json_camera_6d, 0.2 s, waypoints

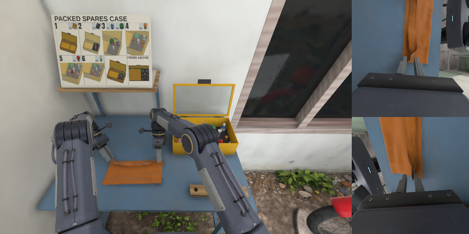R -84 211 748, 0 99 15, 0 -15 99, 19. L -338 207 755, 48 87 13, 0 15 -99, 19. Base. Head 0 41. Camera 697, 0 -75 -66
{"right": {"position": [-0.084, 0.211, 0.748], "rotation": [-1.000, -0.002, 0.004, 0.004, -0.149, 0.989], "gripper": 0.019}, "left": {"position": [-0.338, 0.207, 0.755], "rotation": [0.876, -0.476, -0.075, -0.004, 0.149, -0.989], "gripper": 0.019}, "base": [0.000, 0.000, 0.000], "head": [0.001, 0.722]}

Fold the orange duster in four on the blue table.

{"right": {"position": [-0.084, 0.200, 0.745], "rotation": [-1.000, -0.003, 0.003, 0.004, -0.153, 0.988], "gripper": 0.019}, "left": {"position": [-0.343, 0.197, 0.754], "rotation": [0.877, -0.473, -0.077, -0.005, 0.153, -0.988], "gripper": 0.019}, "base": [0.000, 0.000, 0.000], "head": [0.001, 0.722]}
